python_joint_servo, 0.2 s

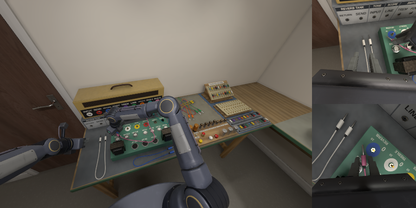R joints -14 67 35 73 -57 57 20, 536 127 87, 17 18 -97, 70 -71 -1, 22. L joints 44 10 30 122 -17 13 -19, 468 289 172, 59 -14 -80, -23 -97 0, 28. Torso joints 524. Base. Head -16 41. Camera 54 -22 726, 72 -21 -66, -28 -96 0
right.servo_j([-0.249, 1.162, 0.612, 1.266, -1.001, 0.998, 0.355])
right.gripper.move(0.022)
left.servo_j([0.760, 0.168, 0.528, 2.134, -0.303, 0.221, -0.338])
left.gripper.move(0.028)
torso.move(0.524)
base.move(0.000, 0.000, 0.000)
head.move(-0.283, 0.715)

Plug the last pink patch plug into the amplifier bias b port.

right.servo_j([-0.245, 1.187, 0.603, 1.267, -1.021, 0.978, 0.366])
left.servo_j([0.760, 0.168, 0.529, 2.134, -0.302, 0.222, -0.339])
head.move(-0.280, 0.715)
